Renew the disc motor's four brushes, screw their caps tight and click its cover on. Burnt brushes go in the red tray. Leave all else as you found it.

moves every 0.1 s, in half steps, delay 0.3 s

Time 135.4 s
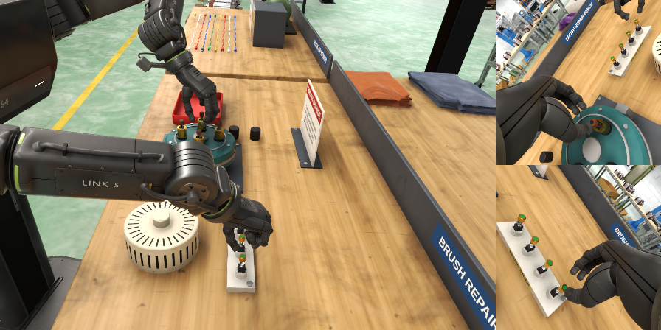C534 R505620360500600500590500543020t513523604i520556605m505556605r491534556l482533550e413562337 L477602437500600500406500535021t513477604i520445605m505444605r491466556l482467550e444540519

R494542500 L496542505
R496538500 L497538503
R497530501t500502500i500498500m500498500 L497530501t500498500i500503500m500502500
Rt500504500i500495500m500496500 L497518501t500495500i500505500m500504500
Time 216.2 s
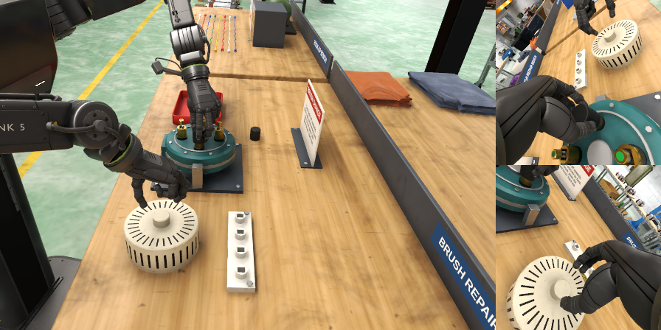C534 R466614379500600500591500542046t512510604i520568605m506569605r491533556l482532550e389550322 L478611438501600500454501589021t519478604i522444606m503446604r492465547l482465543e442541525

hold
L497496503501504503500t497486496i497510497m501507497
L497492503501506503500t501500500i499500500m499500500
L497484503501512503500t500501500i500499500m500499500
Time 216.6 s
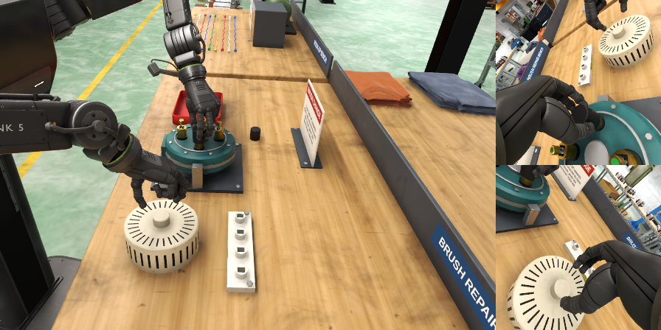C534 R466614379500600500591500542046t512510604i520568605m506569605r491533556l482532550e389550322 L477611438502600500444501583022t516479604i523445606m504445605r491464547l482465543e442540524

L497472503499512502500t500501500i500499500m500498500
L498460504499506502500t500502500i500499500m500498500
L501450507499498502500t500503500i500498500m500498500
L513446521499488502500t498507500i499491499m500492500r500502502l500502502
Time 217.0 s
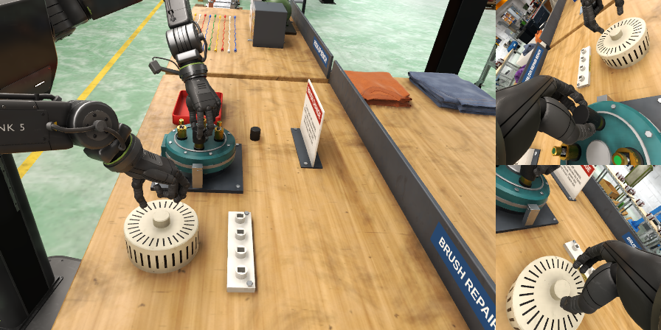C534 R466614379500600500591500542046t512510604i520568605m506569605r491533556l482532550e389550322 L477610438501600500447500585025t516480604i522442606m503443605r491464547l482465543e441540524

L528448542500480500500i498492499m501493500r500501503l500501503e479482524
L548462572500476500500t497504500i498495499r500501503l500502504e476494538
L566478597500474500500l500501502e475508548
L578494615500472500500i499501500r500502503l500500501e476522553
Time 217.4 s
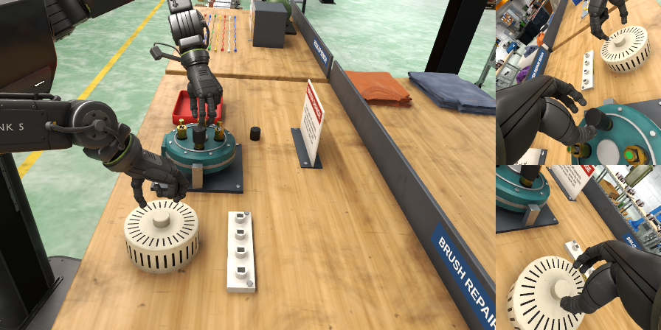C534 R466614379500600500591500542046t512510604i520568605m506569605r491533556l482532550e389550322 L478603439500600500447500585032t516483604i522439606m504439605r492464548l482465543e440538526

L584498622500470500500m501500500r500502503l501500501e477524549
L586500625500470500500e480526542
L586502625501470498500r500500502l500500501e486536538
L584514622501468498500l500500501e493544532
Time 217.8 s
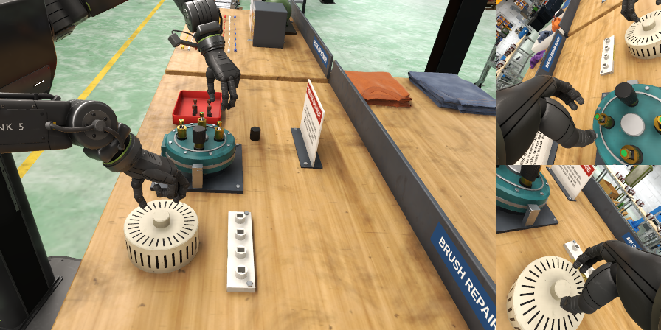C534 R466614379500600500591500542046t512510604i520568605m506569605r491533556l482532550e389550322 L489598455500600499434500575041t513488604i520434605m505434605r492467552l481467547e435539534

L579534617503466499500l500500501
L570566603503462499500r500499501l500500501
L556596584502462501500l500500501e511550505
L536616554501464498500e516552498
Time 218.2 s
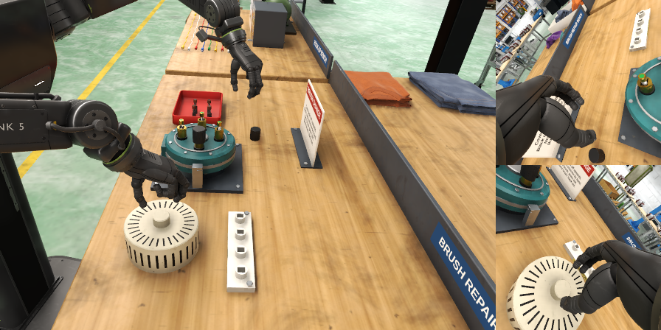C534 R466614379500600500591500542046t512510604i520568605m506569605r491533556l482532550e389550322 L502599473500600499424500564041t513488604i520435605m506435605r492467554l482467548e432544541

L520620530501468498500e518556494
L506602511501476498500l501500501e516548492
L499576502501484498500e515540491
L496542498
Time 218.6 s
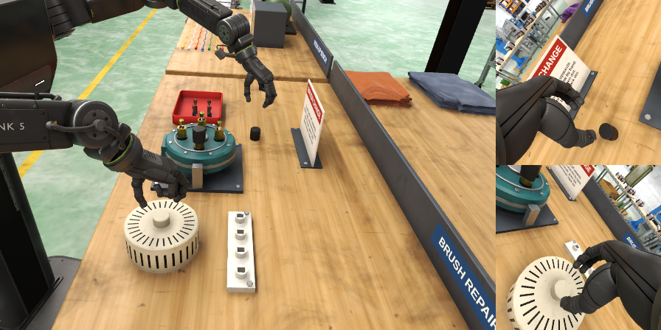C534 R466614379500600500591500542046t512510604i520568605m506569605r491533556l482532550e389550322 L513615489499600500411500545041t513488604i520435605m506435605r492466555l482467549e433552543

L496518498
hold
hold
hold
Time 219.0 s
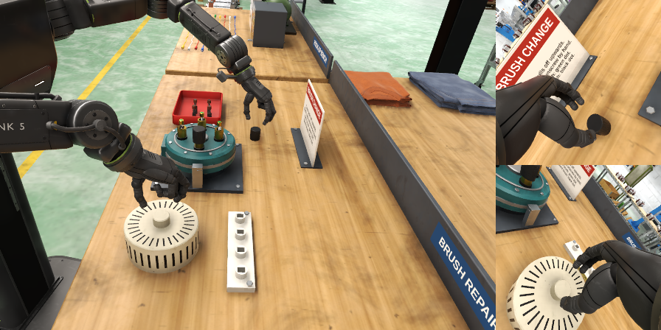C534 R466614379500600500591500542046t512510604i520568605m506569605r491533556l482532550e389550322 L514627490500600500407500536041t513488604i520435605m506435605r492466555l482467550e435559542

hold
hold
L497498497
hold
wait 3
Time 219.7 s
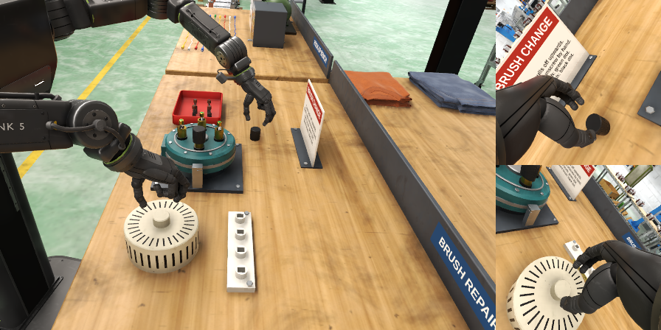C534 R466614379500600500591500542046t512510604i520568605m506569605r491533556l482532550e389550322 L514627490500600500407500536041t513488604i520435605m506435605r492466555l482467550e435559542

L497512501
L497528503
L497540503
L497544503
L497538501
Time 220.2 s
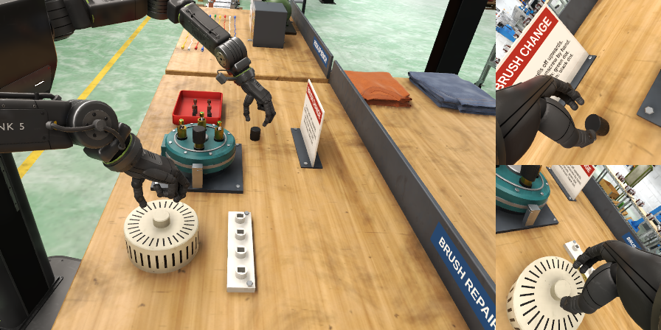C534 R466614379500600500591500542046t512510604i520568605m506569605r491533556l482532550e389550322 L513628489500600500407500536041t513488604i520435605m506435605r492466555l482467550e435559542

L496530500t499497500i500503500m500503500
L496516498500498500500t499495500i500505500m500505500
Lt500495500i500505500m500505500
L498500499t500496500i500505500m500505500
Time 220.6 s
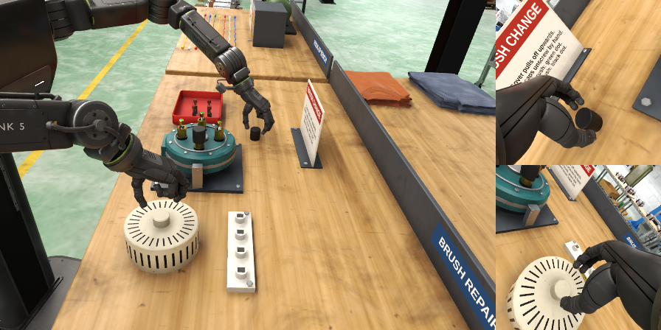C534 R466614379500600500591500542046t512510604i520568605m506569605r491533556l482532550e389550322 L513635490500600500407500536041t513487604i520435605m506435605r492466555l482467550e436562541

Lt500496500i500505500m500505500
Li500505500m500505500
Lt500499500i500505500m500505500
Li500501500m500501500
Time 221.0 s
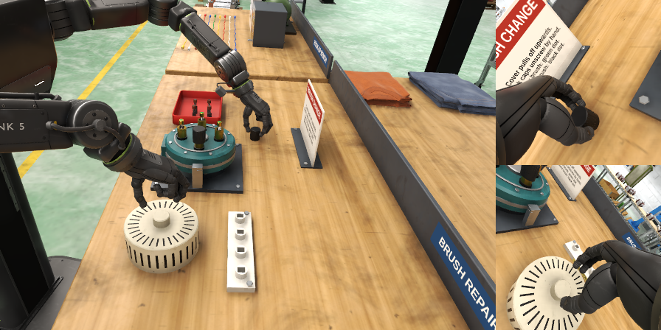C534 R466614379500600500591500542046t512510604i520568605m506569605r491533556l482532550e389550322 L513637490500600500407500536029t513482604i520441605m506441605r492466555l482467550e437563541

Lt501489498i499504499m500504498r500500499l500500499
L497488501500496500500t502478494i499508497m499508496r500500497l500500498
L497470501500492500500t503472491i498512496m499512495
L498440499500480500500t502474491l500500498e494474504
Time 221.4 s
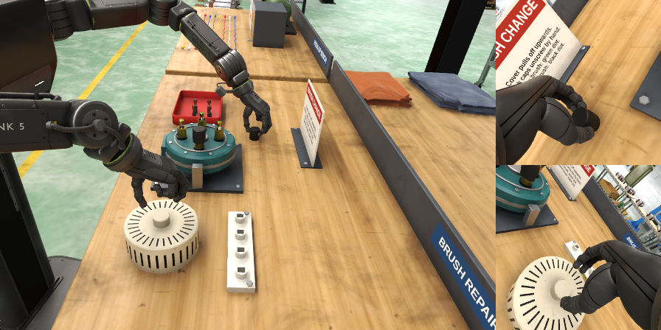C534 R466614379500600500591500542046t512510604i520568605m506569605r491533556l482532550e389550322 L513637490500600500407500536027t512483605i520444606m506444606r492466555l482467550e437563541

L496408498500464500500t502474491i498513496m500514495r500500498l501500498e492458503
L494380493500448500500r500500498e495446496
L490364487500436500500r500500498l500500498e499438487
L478360469500426500500e509430467
